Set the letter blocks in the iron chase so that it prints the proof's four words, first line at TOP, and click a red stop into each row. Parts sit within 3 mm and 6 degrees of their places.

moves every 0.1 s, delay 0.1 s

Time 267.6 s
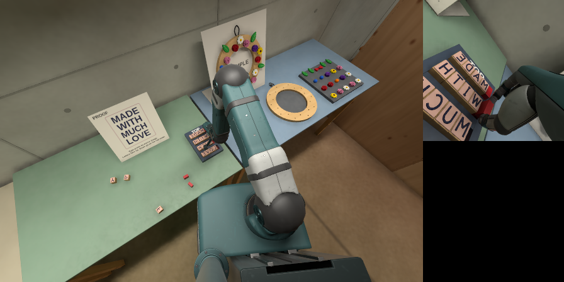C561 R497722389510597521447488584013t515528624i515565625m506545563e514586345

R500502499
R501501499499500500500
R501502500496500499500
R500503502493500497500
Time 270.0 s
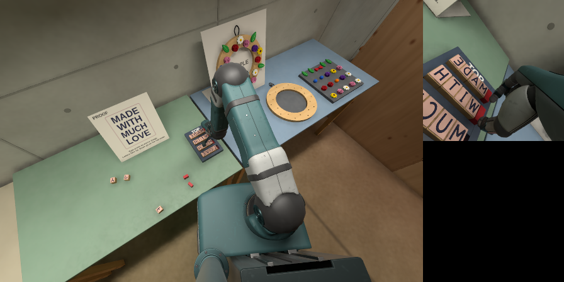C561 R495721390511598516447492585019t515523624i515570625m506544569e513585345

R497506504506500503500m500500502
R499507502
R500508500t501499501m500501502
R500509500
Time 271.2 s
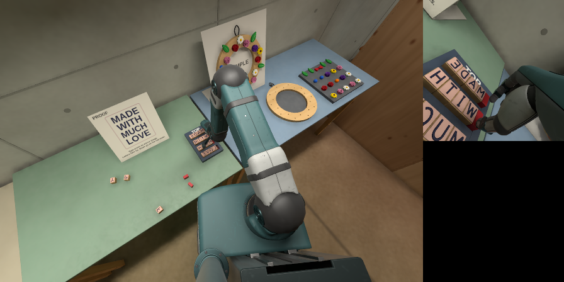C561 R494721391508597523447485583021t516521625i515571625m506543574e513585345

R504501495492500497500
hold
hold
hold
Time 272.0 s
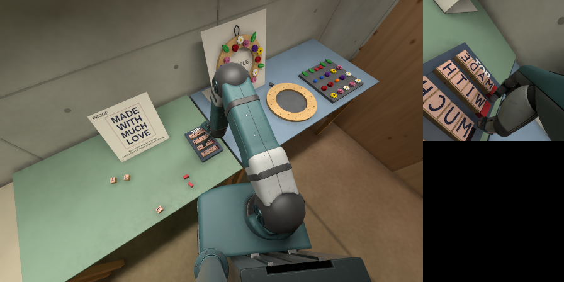C561 R496724388514599509446500584019t515522624i515571625m506543574e513585345

R500504501
Rt500505500i500495500
R500500500t500505500i500501500
Rt500501500i500498500
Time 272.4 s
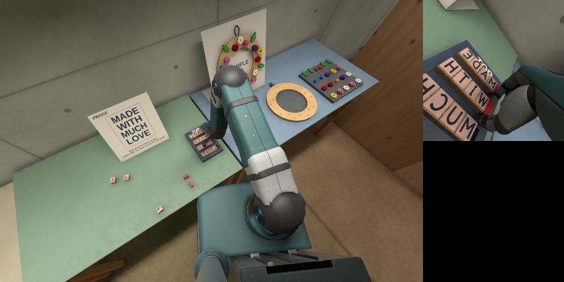C561 R496726389514599510446500584013t515527625i515568626m506543574e513587345

Rt500504499i501493499m500500499
Rt500505498i501491498m500500497
Rt501507498i501490498
Rm500500497
Ri501492498m500500497
R500498500m500500497
R500497500m500500497
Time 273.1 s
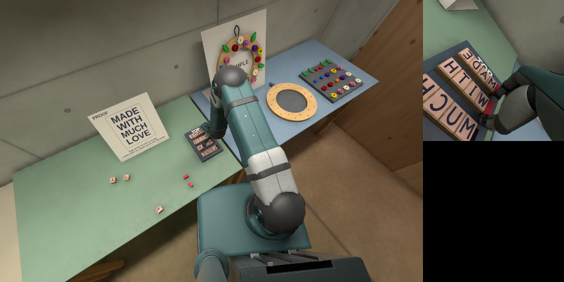C561 R496726389514599510446499584012t515527624i515566626m507544570e513587345

hold
Rm500500497
hold
hold
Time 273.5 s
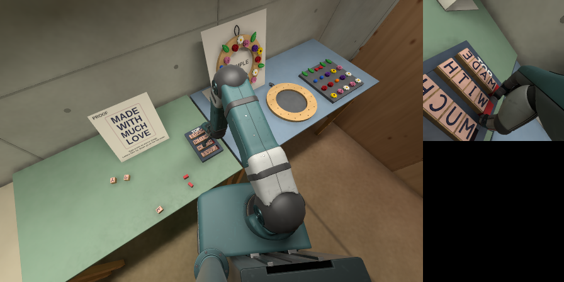C561 R496725389514599509446500584012t515527624i515566626m507544567e513586345

R501499499t500504499i500496499
Rt499500500i500501500m500500501
R501499499t500498500i500502500
Rt500495500i500504500
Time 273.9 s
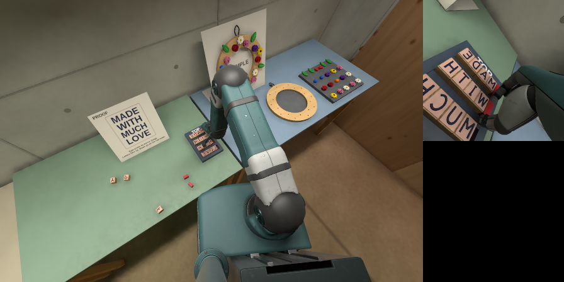C561 R496725388514599510446500584013t515527624i515567626m507544566e513586345

hold
hold
R500494499t500499500m500500504
R498487498t500497500i500504500m500500506
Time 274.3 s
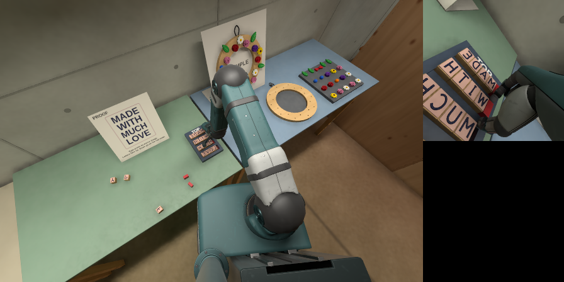C561 R496725388514599509446500584020t515522624i515571626m507544566e513586345

R492484490499499501500m500500506
R485485479499497501500t500497500m500499503
R476491464499495502500m499500502
R470497452498494503500
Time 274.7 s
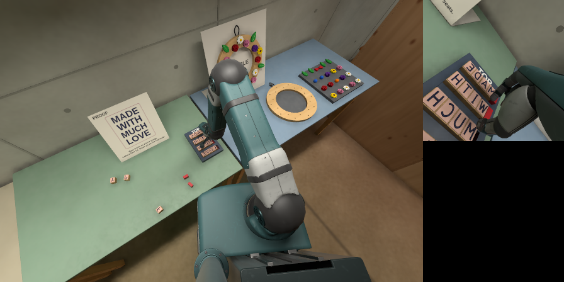C561 R492718382512599509444499583024t515520624i515575626m507543573e511580342

R470500446497494504500
R472500443497494504500
R476500441497494504500m500500501
R480500441497494504500
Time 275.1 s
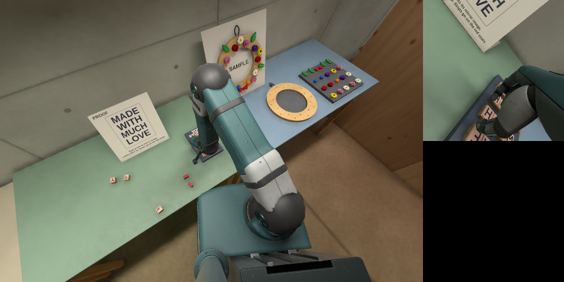C561 R481718361507600507437499578025t515519624i515575626m506543573e500578335

R485501442496494504500
R489501443496494503500
R493501443496494503500
R496501446496494503500
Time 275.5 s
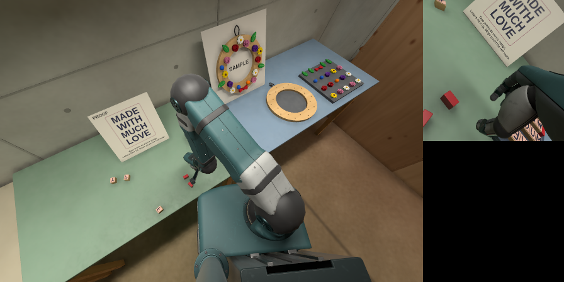C561 R474718334501600502429499571025t515519624i515575626m506543574e488578327

R499505456497495503500
R501510468497496502500
R500513482
R500513492
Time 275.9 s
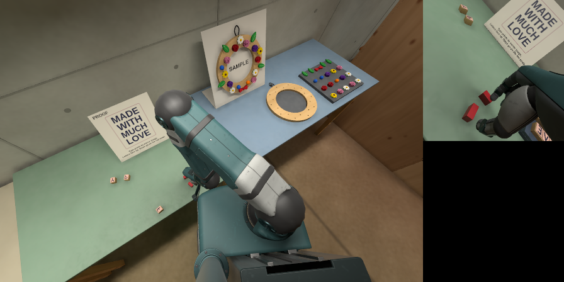C561 R474721317498600498425500566025t515519624i515575626m506543574e479584320

R500509497
hold
hold
hold
R497506499500499500500
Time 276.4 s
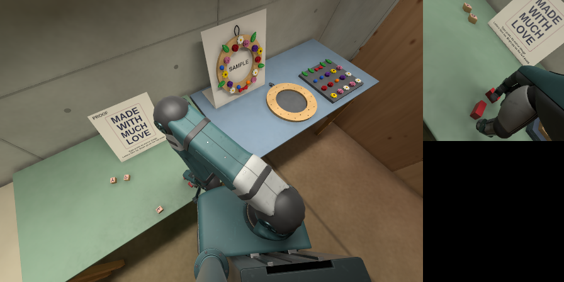C561 R474724316497600497425500566025t515519624i515575626m506543574e476589319

R496511498500498500500t500505500i500493500
R496511498500498500500
R498509498t500505500i500493499
R499505499t500504500i500493499
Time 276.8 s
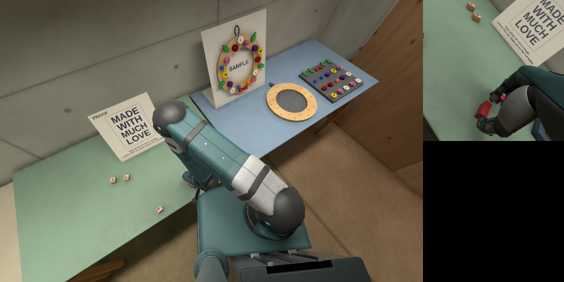C561 R473728315498600497423500564019t515523624i515571626m506543574e475592319

R500503500t500504500i500494500
R500501500t500504500
Rt500502499i500498499
Rt500507498i501493497m500500498
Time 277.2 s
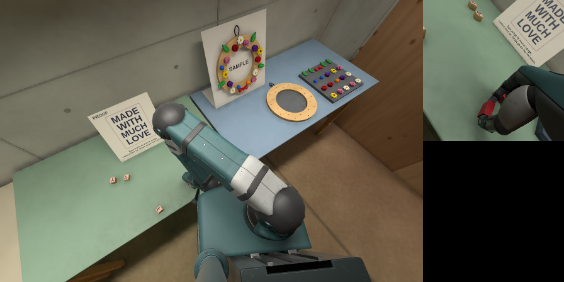C561 R472729315498600497423500564014t515526625i515566626m506543574e474594319

Rt501512497i502489496m500500497
R500499500i502489497
R500495500t501513497m500500497
R501489501501499499500i501489497m500500497
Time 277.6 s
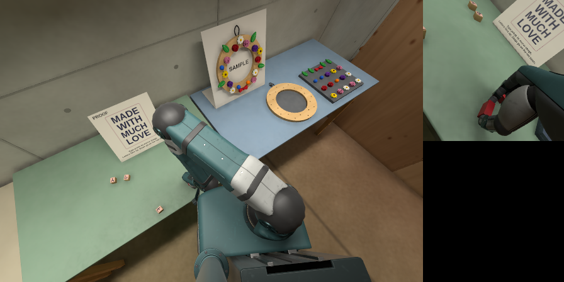C561 R472729315498600497423500564012t515526624i516565625m506543572e474594319

R504485505502498498500m500500497
R509483510504496495500m500500497
R517489519507492491500
R523496524509489488500m500500497
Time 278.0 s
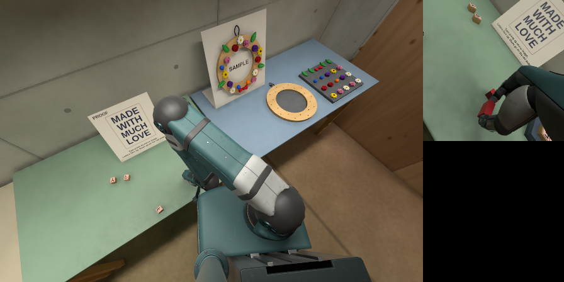C561 R474724316500600499422500562012t515527624i515565625m506543569e477587320

R522505523508489489500
R517510517506492491500m500500497
R511512510504495495500
R505511504
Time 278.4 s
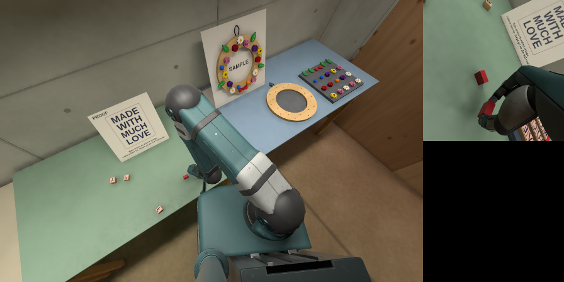C561 R482724326514598512414506551012t515527624i515565625m506543565e484586326

R502509502m500501499
R501506501
R500503500
hold
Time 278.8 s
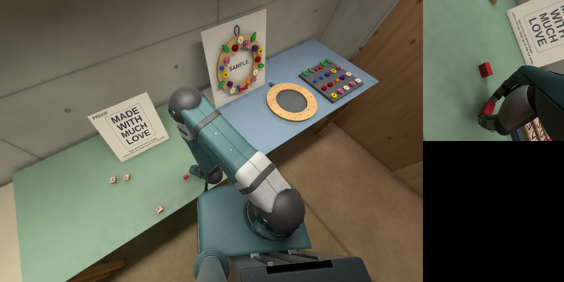C561 R485729328517597515413508548012t515527624i515565625m506544563e484590329

hold
hold
R501499500t501506499i501494499
R501498500t500501500i500499500
Rt500498500i500502500
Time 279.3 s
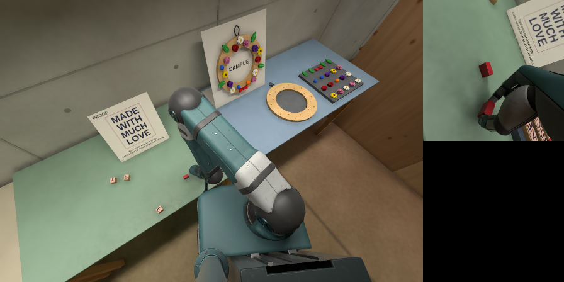C561 R485729328517597515413508548013t515527624i515565625m506544563e484590329

Rt500496500i500504500
Rt500493500i500507500m500500502
Ri500507500m500500506
hold
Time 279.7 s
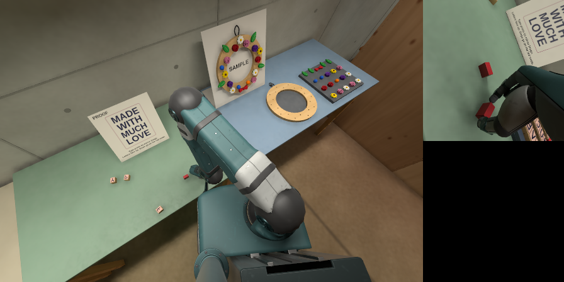C561 R485728328517597515413508548019t515523624i515570625m506544564e484590329

R500499500t500499500m500500506
R500494500m500500505
R501489500m500499505
R502486501502501502500
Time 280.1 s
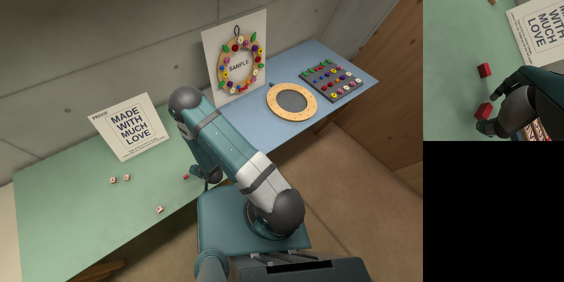C561 R485727328517597515413508548025t515519624i515574625m506544572e485589328

R504487502503502504500
R504495503503503504500
R503504503503502503500
R502505502502501502500
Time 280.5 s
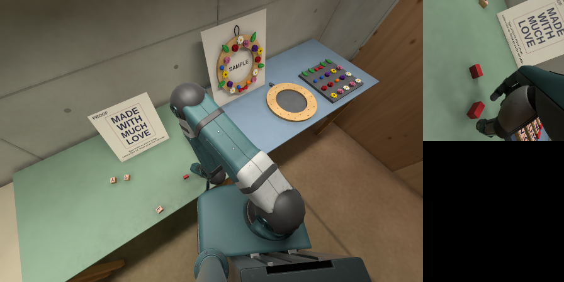C561 R486723328513597518414502551024t515519624i515574625m506543574e486587329

R501502500
hold
hold
R499505499
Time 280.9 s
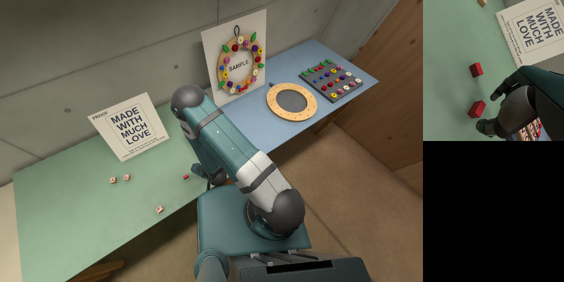C561 R486724329512597520415500552024t515519624i515574625m506543574e486589330

R498509498499501501500t500505500i500496500
R499509498
R500507499t500505500i500496500
R500504500t500504500i500496500
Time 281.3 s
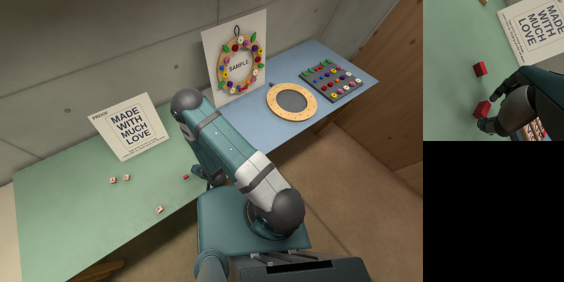C561 R486727328511598519415500553019t515523624i515571625m506543574e485592330

R500502500t500504500i500496500
Rt500504500i500496500
Rt500504500i500496500
Rt500499500i500499500
Rt500504499i500495499m500500499
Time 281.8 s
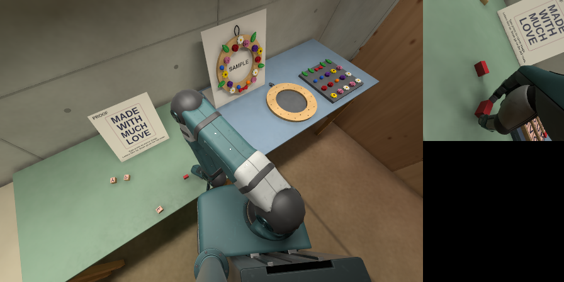C561 R486728328511598519415500553013t515527625i515568626m506543574e485594330

R500499500t501510497i501490497m500500497
R500494500t501513497i502488497
R500486501t501512497m500500497
R500475507500502500500t501513497i502488497m500500497
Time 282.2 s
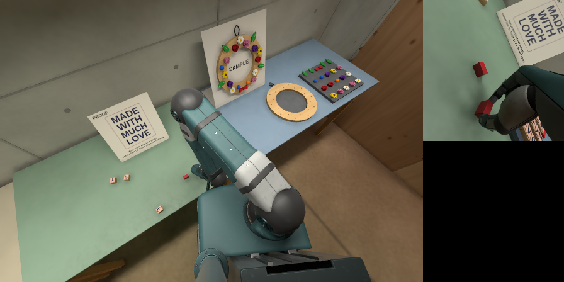C561 R486726328511598519415500553011t515528624i516566625m506543572e485593330

R501468517500504501500m500500497
R504473531501508502500m500500497
R507482542502511502500t501512497m500500497
R510491550502512502500
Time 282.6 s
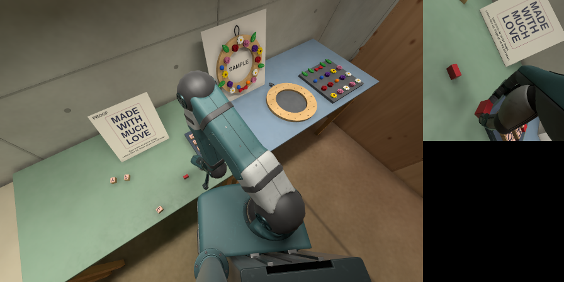C561 R486715338511598519420497560011t515529624i516566625m506543568e492579330

R514497553503513502500m500500497
R519499554503513502500
R523501554503513502500
R526504551504513502500m500501498
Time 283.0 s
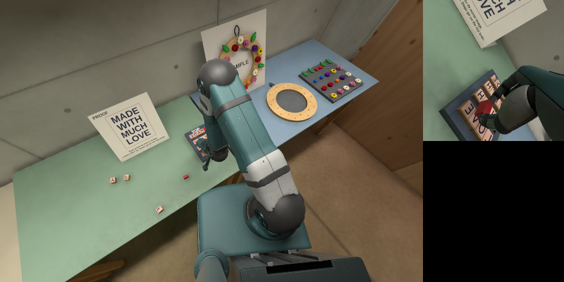C561 R493713361512597520433493574011t515529624i516566625m506543565e504575336

R527507545503512502500
R522508533503508501500
R515508520502505500500
R508505510
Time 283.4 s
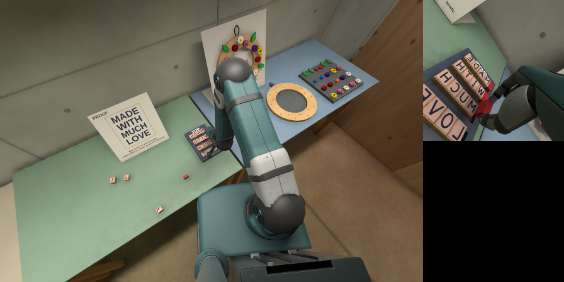C561 R502717377512597522445488583012t515529624i516566625m506544563e514579343

hold
R502500500
hold
hold
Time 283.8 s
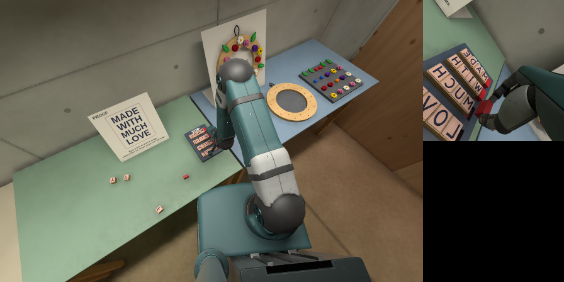C561 R503717379513597522446488583012t515529624i516566625m506544563e516581344

R500500500
R501503500500501501500
R502508500500502502500
R502511500500502502500
R500509500
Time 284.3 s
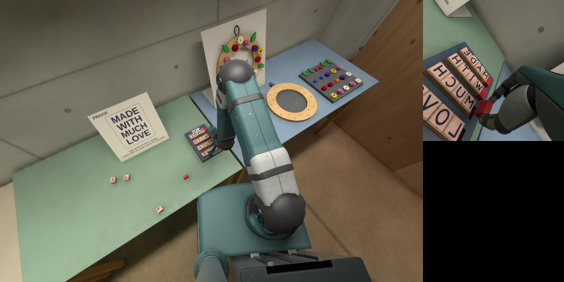C561 R504718379512597522447487584012t515529624i516566625m506544563e516583345

R498505499
R497503498
R498502499
R499503499
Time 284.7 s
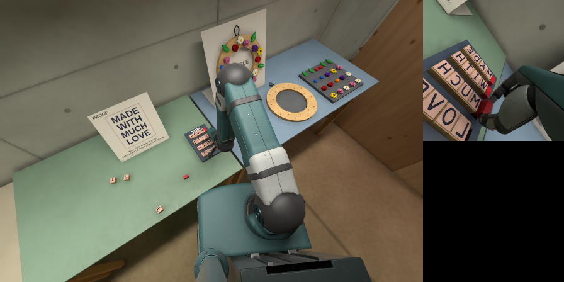C561 R503722379511597522448487585012t515529624i516566625m506544563e515586346

R500503499
R501502498
R501501499498500499500
R500502501494500498500
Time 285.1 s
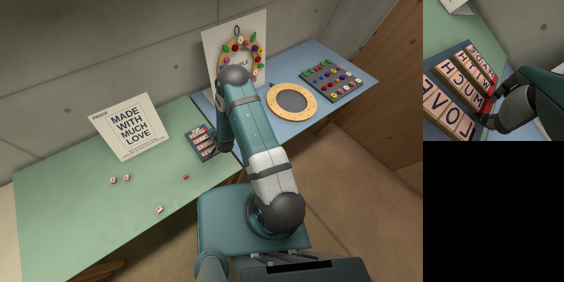C561 R503723378511597522448487584012t515529624i516566625m506544563e515587346

R499504503492500498500
R499505503492500498500
R499504502494500498500
hold
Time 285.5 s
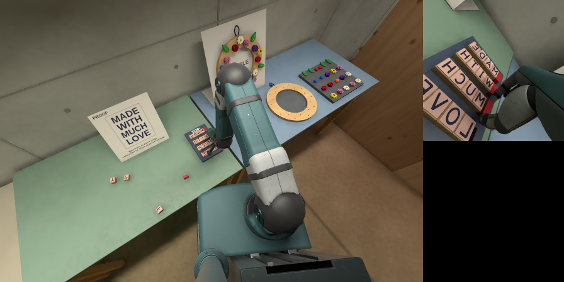C561 R503725379514598512448497585011t515529624i516567625m506544563e515585345

hold
hold
R501500500t501506499i500494499
R501499499t500501500i500499500
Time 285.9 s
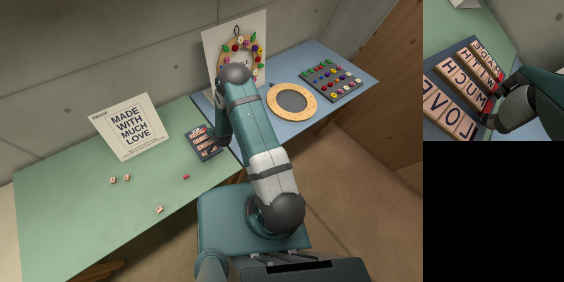C561 R503725379515598510448499585011t515529624i516567625m506544563e515585345

Rt500498500i500502500
Rt500496500i501503500
hold
hold
